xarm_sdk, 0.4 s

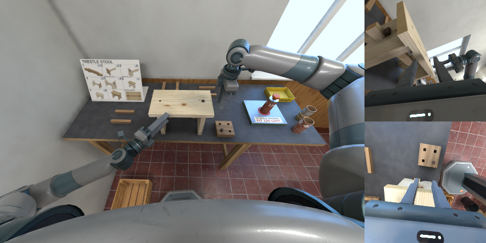R 562 -235 236, -1 0 -100, -100 9 1, 40. L 499 51 221, 74 -67 1, -16 -16 97, 50. Base. Head -4 54. Camera 128 -6 702, 58 -4 -81, -7 -100 0
right.set_servo_cartesian([562.5, -235.4, 235.9, 179.6, -0.3, -95.4])
right.set_gripper_position(266)
left.set_servo_cartesian([499.1, 51.0, 221.1, 89.3, -13.4, 48.1])
left.set_gripper_position(331)
base.move(0.0, 0.0, 0.0)
head.move(-4.0, 54.0)

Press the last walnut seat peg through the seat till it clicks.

right.set_servo_cartesian([523.5, -276.9, 135.8, 180.1, -0.3, -95.6])
right.set_gripper_position(265)
left.set_servo_cartesian([497.5, 71.3, 227.1, 89.9, -20.3, 41.4])
base.move(0.1, 0.0, 0.0)
